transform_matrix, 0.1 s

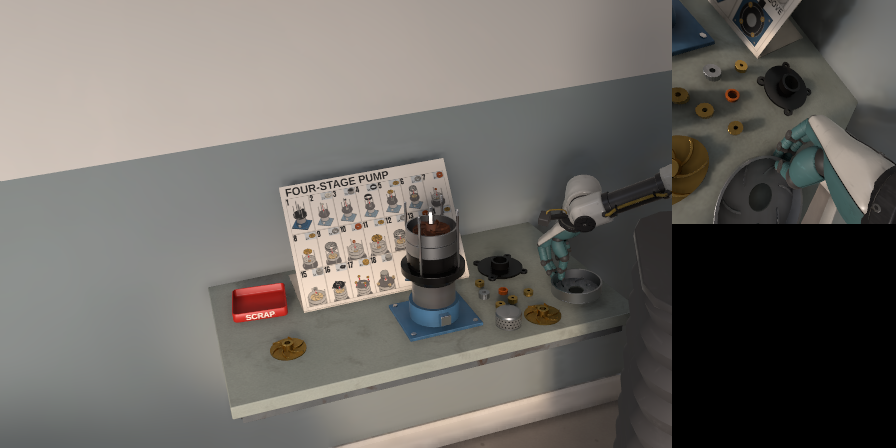R 253 -558 27, -19 19 -96, 69 -67 -27, 0, tips 14 38 123, 23 48 123, 6 51 124, -10 43 56, -22 42 51. Base. Camera 259 943 880, 30 -85 -43, -95 -29 -9
matrix: 0.702 0.686 -0.191 0.253 0.712 -0.674 0.194 -0.558 0.004 -0.273 -0.962 0.027; gripper: 0.000; thumb: 0.014 0.038 0.123; index: 0.023 0.048 0.123; middle: 0.006 0.051 0.124; ring: -0.010 0.043 0.056; little: -0.022 0.042 0.051
base: 0.000 0.000 0.000

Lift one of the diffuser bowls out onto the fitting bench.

matrix: 0.699 0.688 -0.197 0.254 0.715 -0.670 0.200 -0.558 0.005 -0.280 -0.960 0.020; thumb: 0.021 0.078 0.097; index: 0.019 0.034 0.114; middle: 0.004 0.031 0.110
